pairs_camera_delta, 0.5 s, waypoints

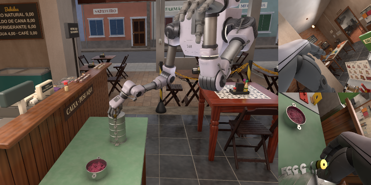R -166 155 1379, -17 83 53, -77 23 -60, 25, tips 14 27 124, 22 66 125, 5 67 125, -12 43 56, -28 40 51. L 151 -189 598, -38 92 -11, 64 35 68, 96, tips 15 12 123, 26 -105 124, 5 -106 125, -16 -106 122, -40 -102 103. Base. Camera 1601, -3 -95 -31

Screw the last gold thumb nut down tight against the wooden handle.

R: position x=+1 y=-1 z=+2 rotation rx=-1.5 ry=-27.8 rz=-9.3 grip=+1 thumb thumb_x=+1 thumb_y=+0 thumb_z=+0 index index_x=+0 index_y=+0 index_z=+0 middle middle_x=+0 middle_y=-1 middle_z=+0 ring ring_x=+0 ring_y=-1 ring_z=+5 little little_x=+0 little_y=-1 little_z=+4 | L: position x=+0 y=+0 z=+0 rotation rx=-0.1 ry=+0.0 rz=+0.0 | base forward=+0 left=+0 turn_left=+0.0
